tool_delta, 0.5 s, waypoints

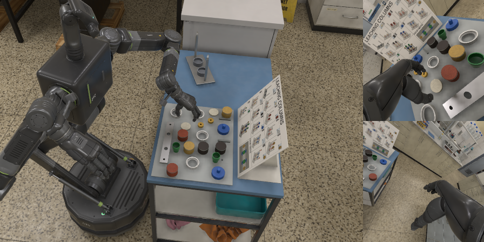R -238 857 561, 0 100 0, 95 0 -32, 96, tips 15 -12 123, 21 106 124, 4 106 125, -13 107 122, -28 104 102. L 66 1192 1054, 1 100 7, -96 -1 28, 65, tips 15 -6 124, 24 -86 126, 6 -87 125, -10 -40 66, -21 -39 60. Base. Camera 1283, 3 76 65, 100 -3 0

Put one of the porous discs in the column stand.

R500500500500500500500 L500500509500500500494t500497500i500502500m500502500r500500500l501500500 B500500500
